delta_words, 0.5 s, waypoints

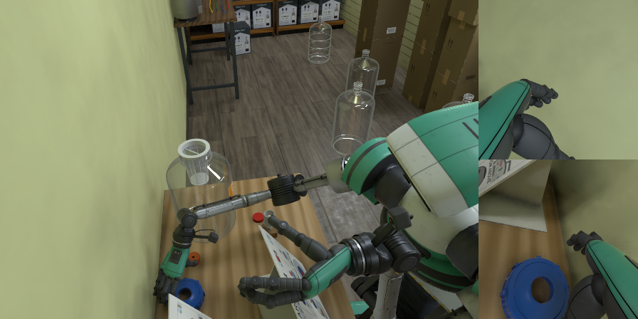R -248 1007 649, 0 100 -1, -42 -1 -91, 96, tips 15 -35 108, 21 128 108, 4 129 110, -12 129 106, -30 124 85. L 4 461 350, -91 -16 39, 41 -13 90, 96, tips 15 12 123, 21 -106 124, 4 -106 125, -13 -107 122, -28 -104 102. Base. Camera 1763, -4 62 78, 100 7 0

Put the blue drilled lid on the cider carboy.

R right 1 down 18 near 2 ccw 6t500500500i500500500m500500500r500500500l500500501
